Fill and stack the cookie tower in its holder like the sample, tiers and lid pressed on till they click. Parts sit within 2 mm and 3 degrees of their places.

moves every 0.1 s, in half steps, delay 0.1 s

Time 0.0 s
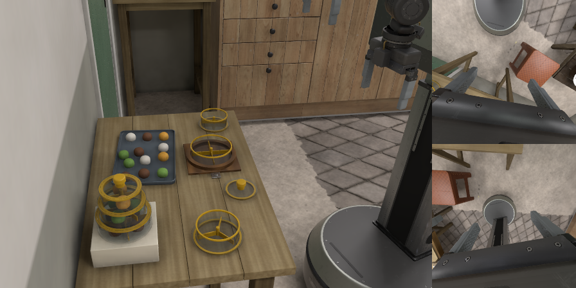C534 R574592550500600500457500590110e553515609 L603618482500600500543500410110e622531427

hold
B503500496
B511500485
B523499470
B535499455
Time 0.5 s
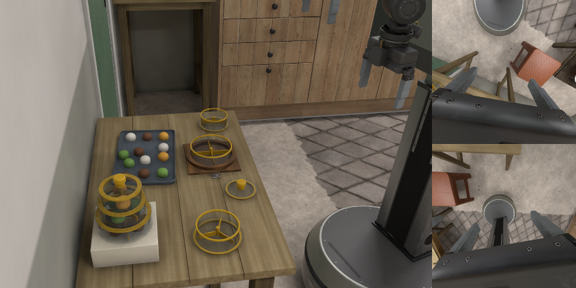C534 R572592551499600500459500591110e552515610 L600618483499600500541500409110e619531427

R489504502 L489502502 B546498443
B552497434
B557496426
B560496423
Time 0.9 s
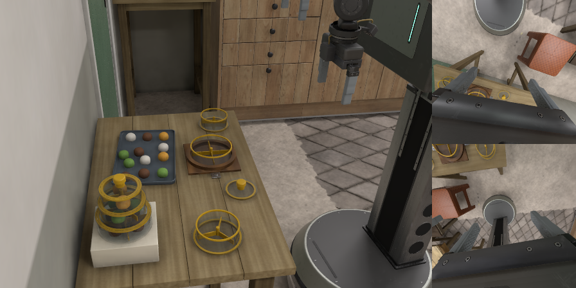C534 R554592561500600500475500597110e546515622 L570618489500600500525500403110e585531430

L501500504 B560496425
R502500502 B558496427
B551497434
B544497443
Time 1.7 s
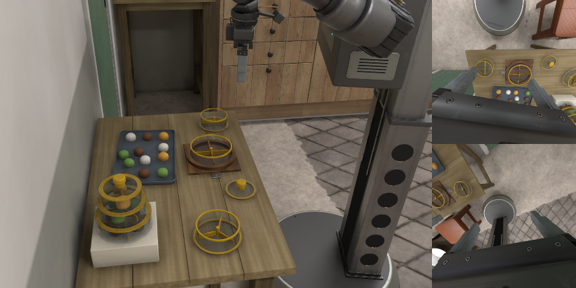C534 R528592589500600500508500600110e540515650 L520618515500600500492500400110e510531457

hold
hold
hold
R496502501
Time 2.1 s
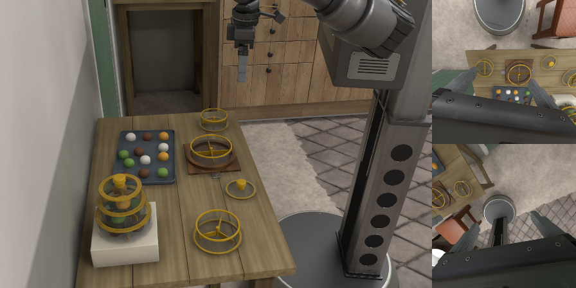C534 R529592588500600500508500600110e540515650 L521618515500600500492500400110e509531457

hold
hold
hold
hold
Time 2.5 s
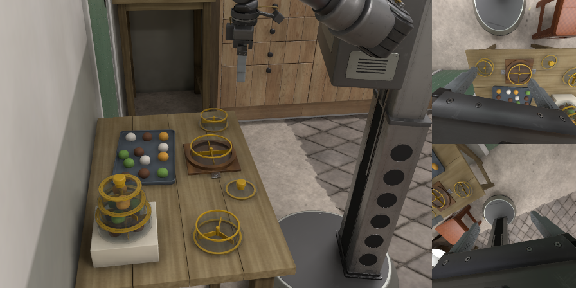C534 R529592588500600500508500600110e540515650 L520618515500600500492500400110e509531457

R500500502
L498500502500500500460 B500500500
R500500500 L488508499500492500460e502498500
L474518498500484500460e502496502
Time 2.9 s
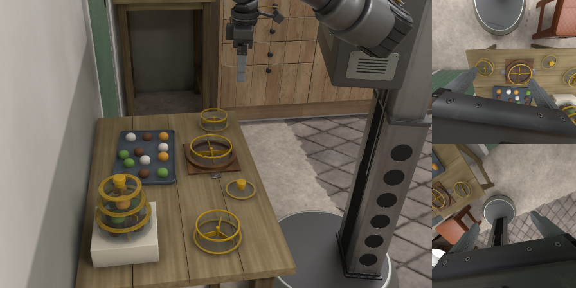C534 R529592588500600500508500600110e540515650 L520618515500600500493500400097e509531457

L445536500500464500460e491514502
L418552500500446500460e479538501
L400566500500428500465
L394568498500420500500
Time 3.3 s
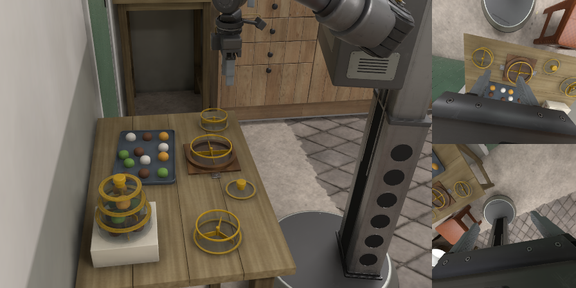C534 R529592588500600500508500600110e540515650 L509626515500600500519500402048e507534457

L391570500500412502500
L391568500500410502500
L393568500500408502500
L393568500500410502500
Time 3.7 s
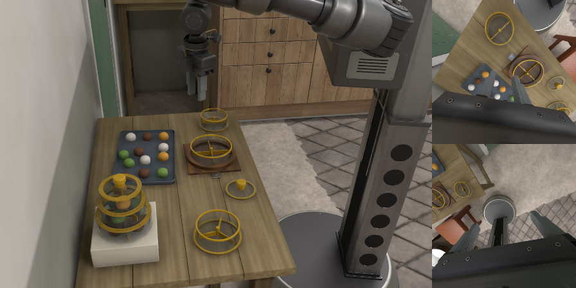C534 R529592588500600500508500600110e540515650 L488639515501600500569499428035e502546459

L394570498500410502500
L392570498500414502500
L398568499502426502500
L405564501500438502500
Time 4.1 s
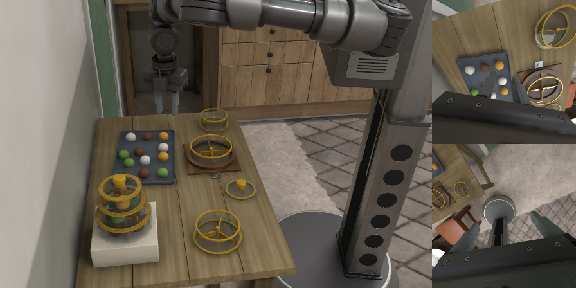C534 R529592588500600500508500600110e540515650 L467652515501600500597499477035e498559466

L428554500500452502500
L452542501500462502500
L477524501502476502500
hold
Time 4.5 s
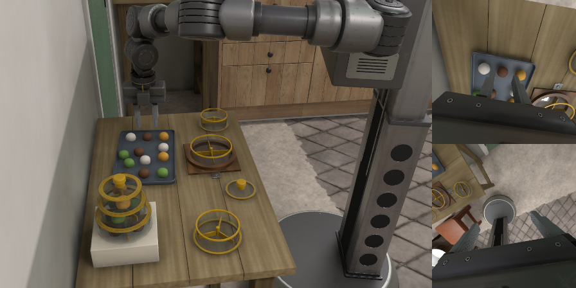C534 R528592588500600500508500600110e540515650 L455662515501600500600499508035e496569475

hold
L502500500
hold
hold
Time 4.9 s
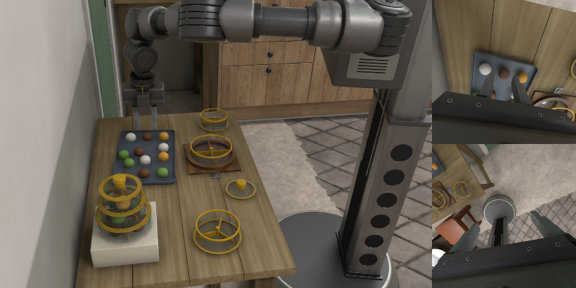C534 R529592588500600500508500600110e540515650 L454663515500600500599500511035e496571475

hold
L500500500
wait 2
L502510500
L502522500
L502530500
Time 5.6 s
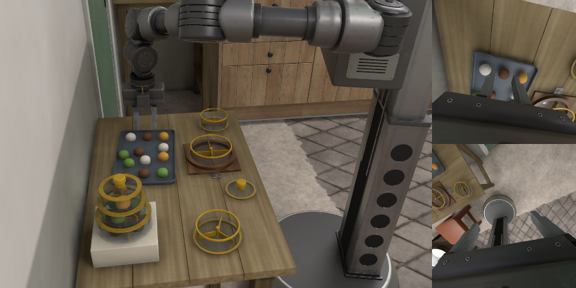C534 R529592588500600500508500600110e540515650 L454663515500600500599500511035e496571475

L500532500500500500497
L500526500500500500496
L500520500
L500508502500500500497
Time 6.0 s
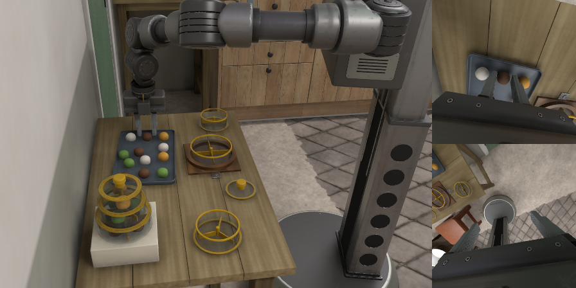C534 R529592588500600500508500600110e540515650 L455669515500600500599500511031e496575476

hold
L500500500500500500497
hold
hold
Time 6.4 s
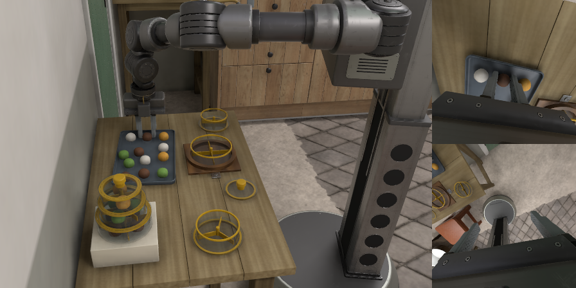C534 R529592588500600500508500600110e540515650 L455670515500600500599500511026e496576477

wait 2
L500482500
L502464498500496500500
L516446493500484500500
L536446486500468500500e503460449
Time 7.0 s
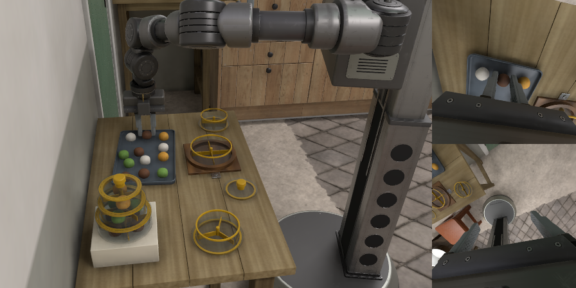C534 R529592588500600500508500600110e540515650 L455667515500600500599500511026e496574476

L566454470500454500500e509454424
L594470458500444500500e515460409
L612482450500442500500e520464404
L616488449500442500500e523478409
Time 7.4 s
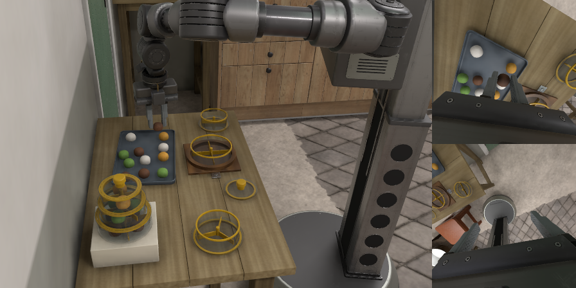C534 R529592588500600500508500600110e540516650 L466659510500600500593500538026e497566463

L616496451500442498500e523494417
L607504455500444498500
L580514465500452498500
L552520477500460498500
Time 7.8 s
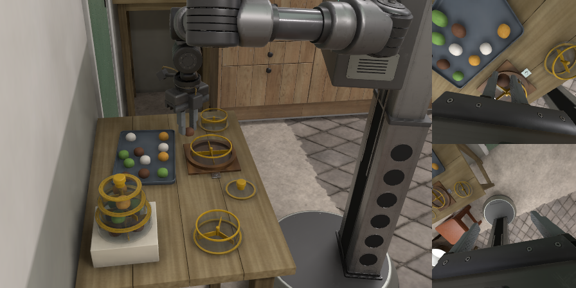C534 R529592588500600500508500600110e540515650 L487657501499600500572501569026e502564447

L525516489498476498500
L509508496498490498500
L502502500
hold
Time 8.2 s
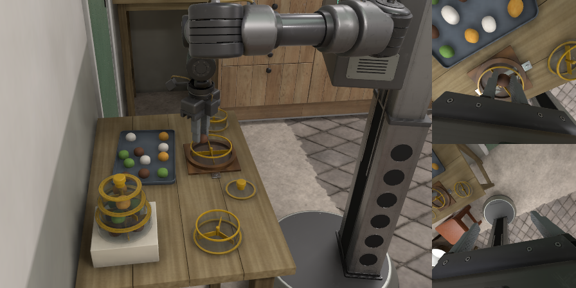C534 R529592588500600500508500600110e540515650 L494660498500600500558500581026e503566443

hold
hold
hold
hold
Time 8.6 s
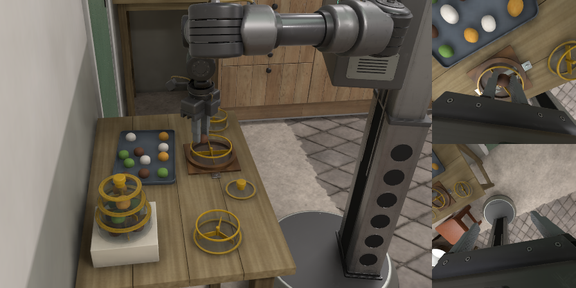C534 R529592588500600500508500600110e540515650 L494660498500600500558500581026e503567443

hold
L500506500
L498516500
L498528500
L498532500
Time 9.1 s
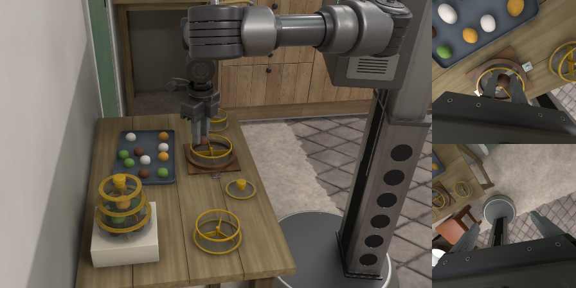C534 R529592588500600500508500600110e540515650 L494662498500600500558500581026e503568443

L500532500
L500526502
L502516502
L502508500500500500503
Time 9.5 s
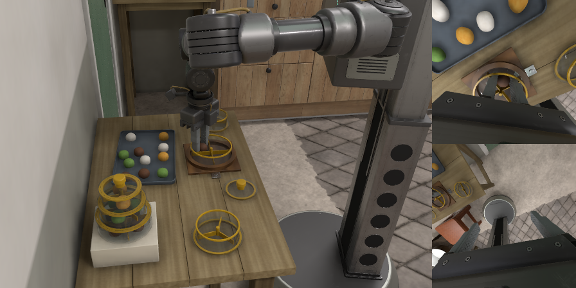C534 R529592588500600500508500600110e540515650 L494668498500600500558500581026e502572444

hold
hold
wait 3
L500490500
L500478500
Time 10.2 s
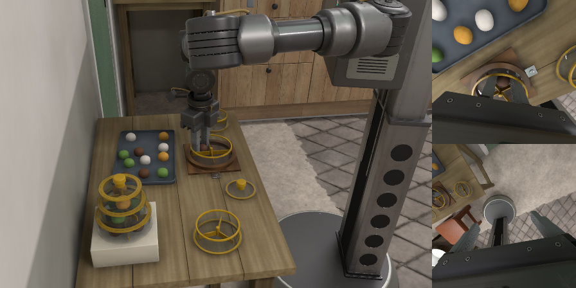C534 R529592588500600500508500600110e540515650 L494668498500600500558500581029e502573444

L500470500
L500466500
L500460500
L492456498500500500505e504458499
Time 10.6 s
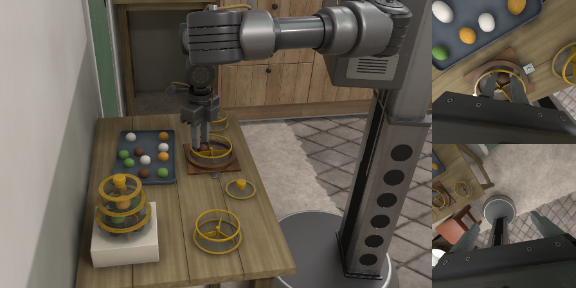C534 R529592588500600500508500600110e540515650 L494663498500600500558500581029e502569443

L466466496500498500500e503452507
L432482493e499462514
L402498490500498500500e493488521
L382510487500498500500e489502530
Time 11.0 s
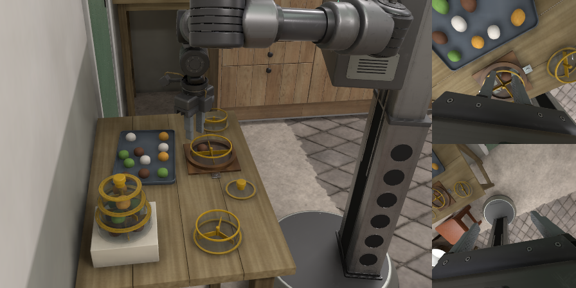C534 R529592588500600500508500600110e540515650 L486657497500600500557500582034e502561445

L374516485
L376516486502498502500
L394516488502498502500
L416518491
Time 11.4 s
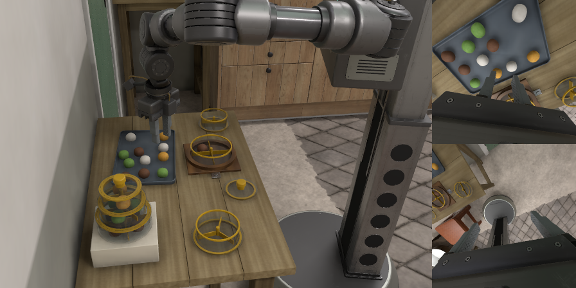C534 R528592588500600500508500600110e540516650 L465659494501600500556500583034e500563452

L450518495
L476512499
L494508499
hold
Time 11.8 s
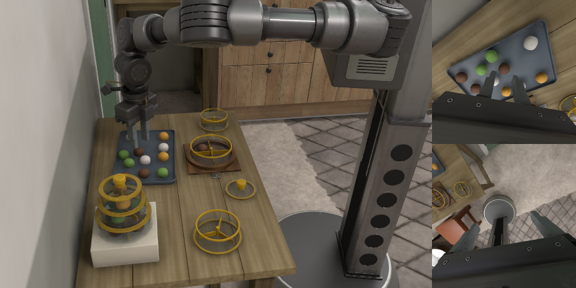C534 R528592588500600500508500600110e540515650 L453662493500600501556499583034e498567459

hold
hold
hold
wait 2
L500510500
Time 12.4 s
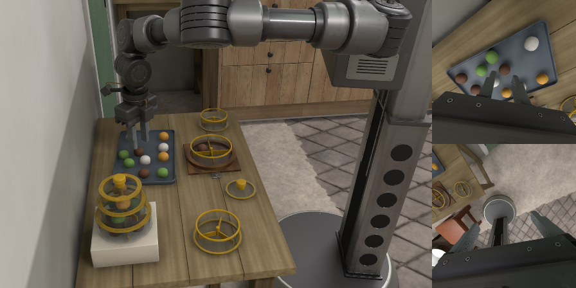C534 R529592588500600500508500600110e540516650 L453663493500600500556500583034e498567459

L500522500
L500532500
L498532500500498500497
L500526500500498500496
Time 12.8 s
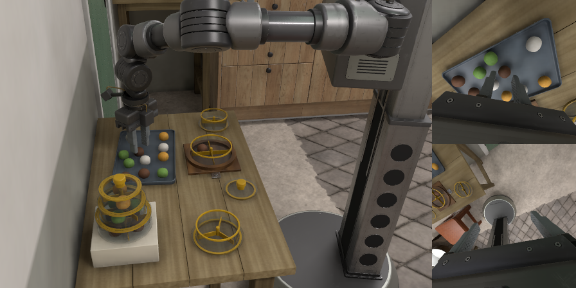C534 R529592588500600500508500600110e540516650 L453667493500600500556500583034e498570460

L500518500
L500510500
L500504500500500500497
hold
